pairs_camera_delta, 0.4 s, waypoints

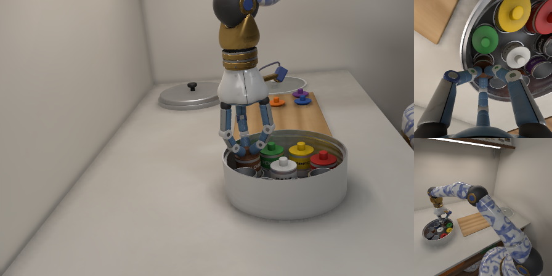R 73 15 804, 10 92 37, 8 36 -93, 8, tips 0 -11 146, 11 6 146, -11 7 146. Base. Camera 388, -10 -92 -37

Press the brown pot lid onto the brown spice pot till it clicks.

position x=+1 y=+6 z=+2 rotation rx=-0.2 ry=+0.6 rz=+0.2 grip=-8 thumb thumb_x=+0 thumb_y=-1 thumb_z=+0 index index_x=-1 index_y=+0 index_z=+0 middle middle_x=+1 middle_y=+0 middle_z=+0 | base forward=+0 left=+0 turn_left=+0.0
